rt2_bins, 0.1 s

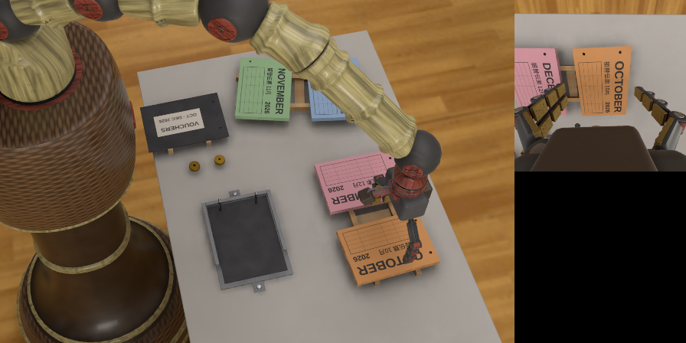R 676 -406 77, -1 0 -100, 4 -100 0, 132. Base. Camera 233 -1084 1455, 12 54 -83, 97 -24 -1

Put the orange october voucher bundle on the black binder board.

0 126 127 117 128 128 128 0 128 128 128
